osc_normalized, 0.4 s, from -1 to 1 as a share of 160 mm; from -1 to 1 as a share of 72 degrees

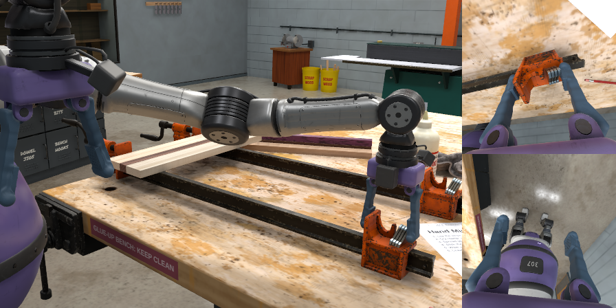R 442 39 283, 0 0 -100, 0 -100 0, 100. L 574 592 80, 0 -1 -100, 100 3 0, 70. Camera 928 -209 466, -65 70 -29, 73 68 0

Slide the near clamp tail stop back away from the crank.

[0.000, 0.000, 0.000, 0.000, 0.000, 0.000, -1.00, 0.005, -0.001, 0.001, 0.002, -0.001, 0.000, -0.84]
